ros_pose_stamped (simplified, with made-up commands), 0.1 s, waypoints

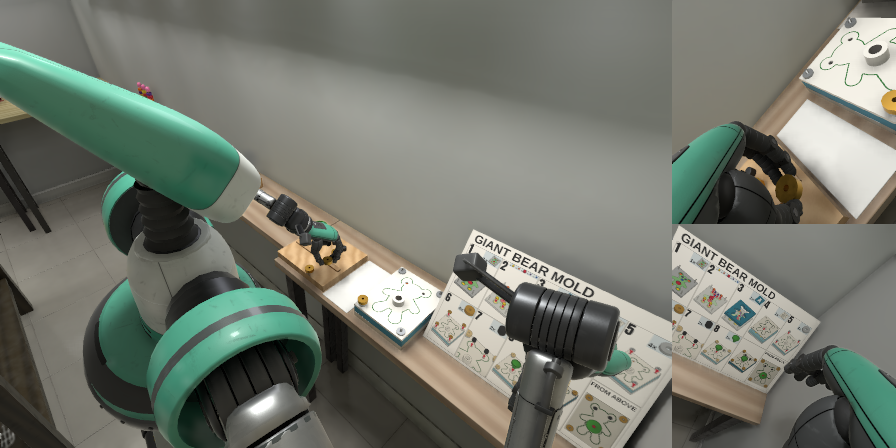R 338 -400 369, 0 0 -100, 100 0 0, 96, tips 15 -12 123, 21 106 124, 4 106 125, -13 107 122, -28 104 102. L 378 198 101, 0 1 -100, -99 14 0, 20, tips 15 -31 124, 23 -66 125, 6 -65 125, -10 -42 56, -22 -42 51. Base. Camera -12 -479 810, 42 68 -60, 83 -55 -3
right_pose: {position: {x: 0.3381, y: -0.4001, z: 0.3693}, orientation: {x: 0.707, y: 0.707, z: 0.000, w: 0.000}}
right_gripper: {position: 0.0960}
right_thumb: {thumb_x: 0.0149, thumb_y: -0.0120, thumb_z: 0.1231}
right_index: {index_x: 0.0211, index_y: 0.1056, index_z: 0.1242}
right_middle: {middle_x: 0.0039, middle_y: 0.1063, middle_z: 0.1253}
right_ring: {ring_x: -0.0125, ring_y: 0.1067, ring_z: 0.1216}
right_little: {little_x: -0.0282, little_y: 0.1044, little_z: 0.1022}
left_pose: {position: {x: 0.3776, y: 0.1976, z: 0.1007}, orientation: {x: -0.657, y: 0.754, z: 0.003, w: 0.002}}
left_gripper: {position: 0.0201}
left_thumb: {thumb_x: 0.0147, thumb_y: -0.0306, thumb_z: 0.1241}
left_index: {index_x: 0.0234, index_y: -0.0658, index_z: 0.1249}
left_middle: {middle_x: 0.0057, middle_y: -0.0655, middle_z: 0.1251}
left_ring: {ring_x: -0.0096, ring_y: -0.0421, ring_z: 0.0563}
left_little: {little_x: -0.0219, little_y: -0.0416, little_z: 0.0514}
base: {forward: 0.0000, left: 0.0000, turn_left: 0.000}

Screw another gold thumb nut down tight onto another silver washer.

right_pose: {position: {x: 0.3382, y: -0.4008, z: 0.3695}, orientation: {x: 0.707, y: 0.708, z: 0.001, w: 0.000}}
left_pose: {position: {x: 0.3957, y: 0.0683, z: 0.1006}, orientation: {x: -0.809, y: 0.587, z: 0.001, w: -0.001}}
left_gripper: {position: 0.0053}
left_thumb: {thumb_x: 0.0160, thumb_y: -0.0419, thumb_z: 0.1208}
left_index: {index_x: 0.0225, index_y: -0.0604, index_z: 0.1235}
left_middle: {middle_x: 0.0057, middle_y: -0.0598, middle_z: 0.1230}
left_ring: {ring_x: -0.0097, ring_y: -0.0423, ring_z: 0.0561}
left_little: {little_x: -0.0213, little_y: -0.0409, little_z: 0.0521}
base: {forward: 0.0001, left: -0.0002, turn_left: 0.000}
